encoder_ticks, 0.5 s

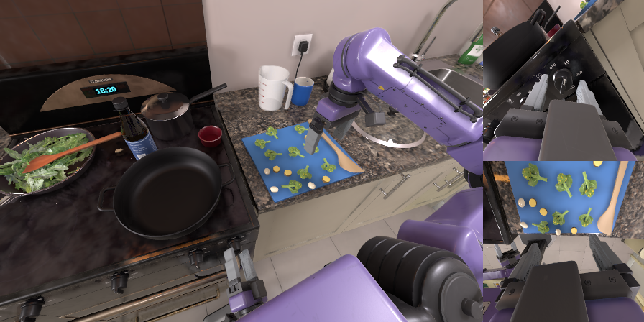R joints 124 91 80 121 -20 -144 85, 368 -394 1075, 0 1 -100, 8 -100 -1, 94. L joints -9 11 97 105 108 -86 62, 274 -96 847, 99 -17 0, -11 -63 -77, 56. Torso joints 734. Base. Head -26 50. Camera 120 -34 1445, 58 -28 -77, -44 -90 0
3463,3088,2958,3429,1823,407,3016,94,1943,2173,3157,3239,3279,1067,2755,56,734,0,0,2048,1753,2616

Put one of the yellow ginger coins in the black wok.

3463,3088,2958,3428,1824,406,3016,94,1912,2190,3120,3248,3257,1021,2780,56,733,0,0,2048,1754,2616
